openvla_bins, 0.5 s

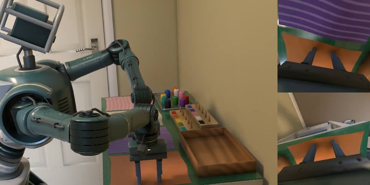R 32 265 1219, 6 97 25, -100 8 -5, 50. L 22 217 1415, 6 97 25, 100 -7 5, 50. Base. Camera 582, -6 -97 -25

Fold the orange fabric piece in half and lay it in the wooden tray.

128 132 129 128 128 128 116 128 130 129 128 128 128 115 128 128 128
